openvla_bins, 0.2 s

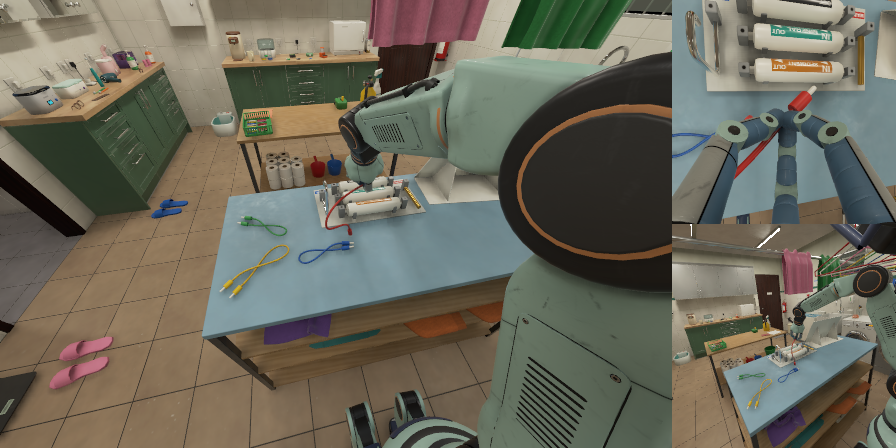R 80 -121 650, 11 23 97, 96 22 -16, 0, tips 0 -7 148, 4 3 147, -6 8 148. Base. Head -12 46. Camera 611, 0 -70 -72

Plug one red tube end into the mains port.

106 136 120 111 117 149 21 128 130 126 126 126 125 131 126 125 128 128 128 128 128
